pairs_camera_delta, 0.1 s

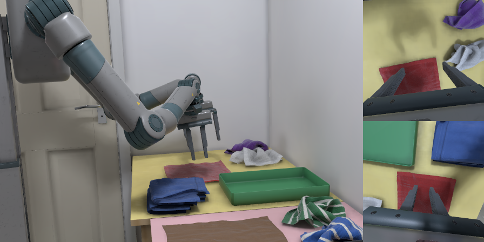R 69 131 1584, 17 97 20, -98 18 -6, 37. L 95 85 1802, 19 96 18, 98 -21 6, 120. Base. Camera 1267, -5 -98 -17

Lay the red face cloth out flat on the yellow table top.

R: position x=-35 y=+18 z=-4 rotation rx=-1.0 ry=-0.4 rz=+2.0 grip=-13 | L: position x=+0 y=+0 z=+0 rotation rx=+0.0 ry=+0.0 rz=+0.1 | base forward=+0 left=+0 turn_left=+0.0
